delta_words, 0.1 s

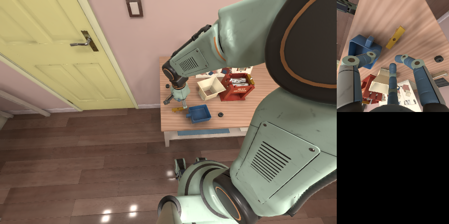R 75 524 342, 19 98 10, -26 -5 96, 30, tips 0 -41 146, 12 7 147, -12 7 147. Base. Camera 620, 0 89 46, 100 0 0

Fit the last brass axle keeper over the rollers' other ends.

R left 18 down 10 near 1 tipnear 1 cw 5 tipright 3 open 1t500500500i499499500m500500500 B500500500
